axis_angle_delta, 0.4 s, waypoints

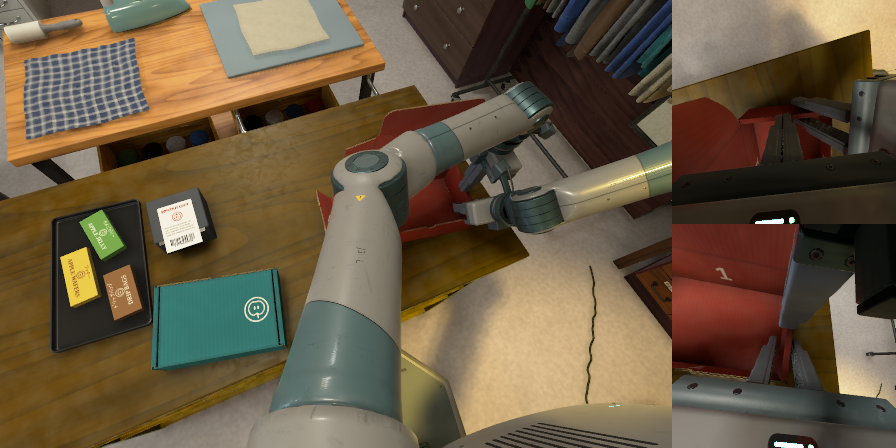R 531 -231 38, 49 -4 -87, 2 -100 5, 26. L 563 -228 87, 1 -2 -100, -100 -5 0, 0. Base. Camera 215 211 781, 40 -14 -91, -21 -98 5

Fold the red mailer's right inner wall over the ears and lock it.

right position: 0.0 0.0 0.0
left position: -0.3 0.3 -2.8; rotation: 0.69 0.72 -0.03 0.6; gripper: 0.5
base: 0.0 0.0 0.0
